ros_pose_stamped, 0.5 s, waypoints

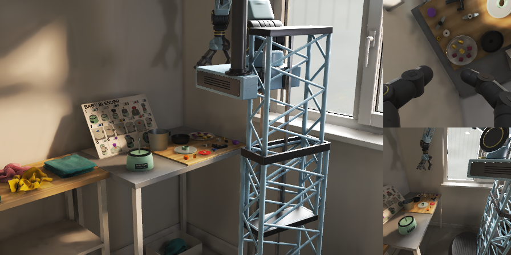R 741 -265 424, 0 0 -100, 29 96 0, 39, tips 0 -32 176, 30 125 157, 0 30 178, -30 125 157. Base. Camera -1301 1128 776, 83 -49 -27, -51 -86 0
pose: {position: {x: 0.7413, y: -0.2649, z: 0.4244}, orientation: {x: -0.149, y: -0.989, z: 0.001, w: 0.002}}
gripper: {position: 0.0387}
thumb: {thumb_x: 0.0000, thumb_y: -0.0324, thumb_z: 0.1758}
index: {index_x: 0.0303, index_y: 0.1248, index_z: 0.1570}
middle: {middle_x: 0.0000, middle_y: 0.0296, middle_z: 0.1778}
ring: {ring_x: -0.0303, ring_y: 0.1247, ring_z: 0.1570}
base: {forward: 0.0000, left: 0.0000, turn_left: 0.000}

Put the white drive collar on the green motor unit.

pose: {position: {x: 0.7417, y: -0.2645, z: 0.2904}, orientation: {x: -0.149, y: -0.989, z: 0.001, w: 0.002}}
gripper: {position: 0.0390}
thumb: {thumb_x: 0.0000, thumb_y: -0.0322, thumb_z: 0.1759}
index: {index_x: 0.0303, index_y: 0.1247, index_z: 0.1571}
middle: {middle_x: 0.0000, middle_y: 0.0298, middle_z: 0.1778}
ring: {ring_x: -0.0303, ring_y: 0.1247, ring_z: 0.1571}
